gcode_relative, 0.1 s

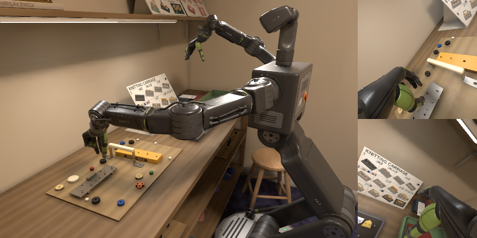R 563 -176 385, 0 0 -100, 100 0 0, 96, tips 15 -12 123, 21 106 124, 4 106 125, -13 107 122, -28 104 102. L 515 555 113, -1 1 -100, -96 27 1, 28, tips 15 -26 124, 23 -68 125, 6 -68 125, -10 -40 66, -21 -39 59. Base. Camera -220 1031 574, 56 -74 -37, -80 -59 -1

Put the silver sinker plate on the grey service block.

T2 G91 G1 X1.6 Y18.5 Z-0.4 A0.1 B-0.2 C5.8 S28.0
